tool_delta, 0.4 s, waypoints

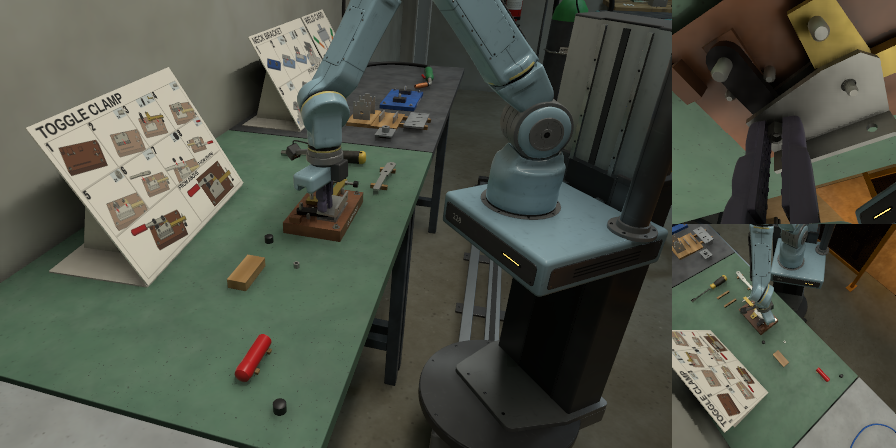R -17 459 907, 3 100 -1, 53 -1 85, 9. Base. Camera 1363, 0 49 87, 100 -1 0

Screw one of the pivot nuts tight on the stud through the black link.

R498499500499500566491 B500500500
